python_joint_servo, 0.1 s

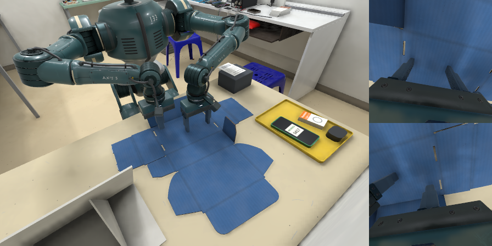R joints 99 29 -104 102 97 -79 72, 438 -86 39, -1 1 -100, -1 -100 -1, 0. L joints 93 18 -101 86 93 -80 66, 483 44 15, 0 0 -100, -1 -100 0, 80. Torso joints 248. Base. Camera 942 -224 518, -67 31 -68, 47 88 -7
right.servo_j([1.726, 0.501, -1.816, 1.774, 1.687, -1.374, 1.254])
right.gripper.move(0.000)
left.servo_j([1.617, 0.320, -1.764, 1.498, 1.629, -1.396, 1.155])
left.gripper.move(0.080)
torso.move(0.248)
base.move(0.000, 0.000, 0.000)

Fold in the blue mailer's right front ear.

right.servo_j([1.730, 0.549, -1.799, 1.656, 1.707, -1.414, 1.088])
left.servo_j([1.596, 0.314, -1.777, 1.485, 1.618, -1.378, 1.146])
torso.move(0.247)
